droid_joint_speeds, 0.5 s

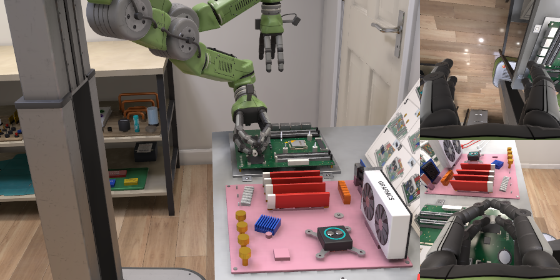R joints -55 13 37 16 81 144 -11, 384 -35 58, 17 -85 -50, -98 -19 -1, 0, tips 18 -5 147, 18 8 147, -18 17 147, -18 -7 146. L joints 24 -16 60 71 66 -155 139, 435 356 169, 0 0 -100, 13 -99 0, 126, tips 18 74 147, 18 -74 147, -18 -74 147, -18 74 147. Torso joints 781. Base. Camera 368 -1186 588, -8 91 -41, 100 7 -4

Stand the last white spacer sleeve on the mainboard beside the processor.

[0.13, -0.54, 0.48, 0.44, 0.27, -0.10, -0.14, 1.00, 0.000, -0.003, -0.002, 0.000, 0.000, 0.000, 0.000, 0.000, 0.000, 0.000, 0.000, 0.000, 0.00, -0.01, 0.00, 0.00, 0.00, 0.00, 0.00, 0.00, 0.000, 0.000, 0.000, 0.000, 0.000, 0.000, 0.000, 0.000, 0.000, 0.000, 0.000, 0.000, 0.000, 0.000, 0.000, 0.000]
